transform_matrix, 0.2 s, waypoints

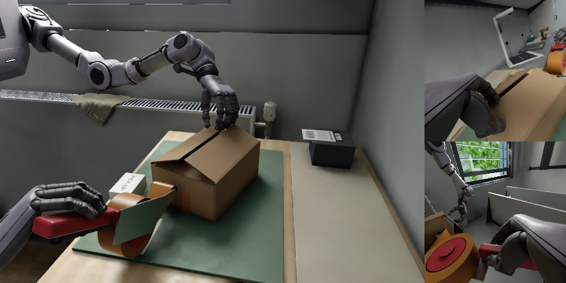R 646 -382 884, 77 54 -34, 4 50 87, 16, tips 15 30 124, 22 60 125, 5 60 125, -12 60 121, -30 58 109. L 737 25 882, 1 -35 -94, -78 58 -23, 37, tips 15 -21 124, 23 -72 125, 5 -73 125, -13 -71 122, -33 -73 109. Base. Camera 907 -684 1182, -21 87 -44, 97 24 0
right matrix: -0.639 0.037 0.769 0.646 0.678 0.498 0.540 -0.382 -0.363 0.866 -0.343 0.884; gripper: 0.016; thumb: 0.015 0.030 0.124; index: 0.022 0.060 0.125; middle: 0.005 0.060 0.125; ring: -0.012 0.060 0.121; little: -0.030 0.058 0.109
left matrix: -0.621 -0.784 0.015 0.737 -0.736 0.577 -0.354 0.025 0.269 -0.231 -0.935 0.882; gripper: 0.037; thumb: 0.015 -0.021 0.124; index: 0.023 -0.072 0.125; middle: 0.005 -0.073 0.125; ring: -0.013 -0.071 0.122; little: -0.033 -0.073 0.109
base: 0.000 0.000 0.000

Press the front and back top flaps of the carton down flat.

right matrix: -0.615 0.056 0.786 0.644 0.703 0.490 0.516 -0.379 -0.356 0.870 -0.340 0.884; gripper: 0.001; thumb: 0.020 0.069 0.106; index: 0.020 0.039 0.116; middle: 0.005 0.047 0.119; ring: -0.012 0.055 0.119; little: -0.029 0.056 0.108
left matrix: -0.622 -0.783 -0.006 0.735 -0.732 0.584 -0.350 0.026 0.278 -0.214 -0.937 0.876; gripper: 0.021; index: 0.023 -0.072 0.126; middle: 0.005 -0.047 0.114; ring: -0.014 -0.086 0.124
